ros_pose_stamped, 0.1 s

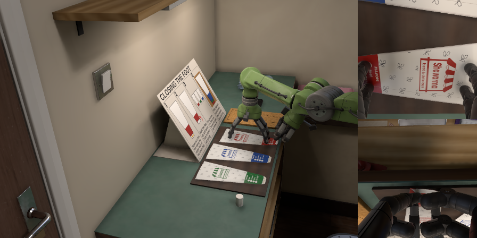R 456 -94 801, 51 0 -86, 0 100 0, 0, tips 0 0 147, 18 11 108, -18 11 108, -18 -11 108. L 567 -83 800, 0 0 -100, 100 -3 0, 126, tips 19 74 147, 18 -74 147, -18 -74 146, -18 74 147. Base. Camera 348 1211 1572, 33 -82 -46, -94 -34 -6
right_pose: {position: {x: 0.4561, y: -0.0936, z: 0.8007}, orientation: {x: 0.000, y: 0.964, z: 0.000, w: 0.264}}
right_gripper: {position: 0.0000}
right_thumb: {thumb_x: 0.0004, thumb_y: 0.0000, thumb_z: 0.1469}
right_index: {index_x: 0.0184, index_y: 0.0111, index_z: 0.1081}
right_middle: {middle_x: -0.0184, middle_y: 0.0111, middle_z: 0.1083}
right_ring: {ring_x: -0.0184, ring_y: -0.0113, ring_z: 0.1079}
left_pose: {position: {x: 0.5672, y: -0.0833, z: 0.7996}, orientation: {x: 0.717, y: 0.697, z: 0.001, w: 0.002}}
left_gripper: {position: 0.1261}
left_thumb: {thumb_x: 0.0186, thumb_y: 0.0739, thumb_z: 0.1466}
left_index: {index_x: 0.0184, index_y: -0.0741, index_z: 0.1467}
left_middle: {middle_x: -0.0184, middle_y: -0.0742, middle_z: 0.1465}
left_ring: {ring_x: -0.0184, ring_y: 0.0739, ring_z: 0.1466}
base: {forward: 0.0000, left: 0.0000, turn_left: 0.000}

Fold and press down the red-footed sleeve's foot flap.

right_pose: {position: {x: 0.4550, y: -0.0949, z: 0.8029}, orientation: {x: 0.000, y: 0.965, z: 0.000, w: 0.262}}
right_thumb: {thumb_x: 0.0019, thumb_y: -0.0035, thumb_z: 0.1490}
right_index: {index_x: 0.0184, index_y: 0.0110, index_z: 0.1079}
right_middle: {middle_x: -0.0184, middle_y: 0.0112, middle_z: 0.1085}
right_ring: {ring_x: -0.0184, ring_y: -0.0109, ring_z: 0.1084}
left_pose: {position: {x: 0.5663, y: -0.0830, z: 0.7958}, orientation: {x: 0.717, y: 0.697, z: 0.005, w: 0.005}}
left_thumb: {thumb_x: 0.0185, thumb_y: 0.0744, thumb_z: 0.1460}
left_index: {index_x: 0.0184, index_y: -0.0728, index_z: 0.1477}
left_middle: {middle_x: -0.0184, middle_y: -0.0734, middle_z: 0.1469}
left_ring: {ring_x: -0.0184, ring_y: 0.0742, ring_z: 0.1470}
